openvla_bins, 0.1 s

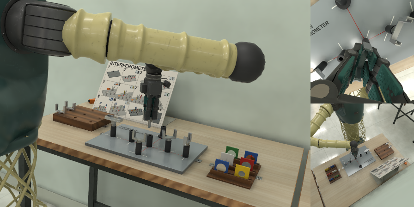R -21 45 1454, -9 96 28, 30 29 -91, 14. Base. Camera 590, 9 -96 -28

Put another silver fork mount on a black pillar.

130 130 127 129 127 128 0 128 128 128
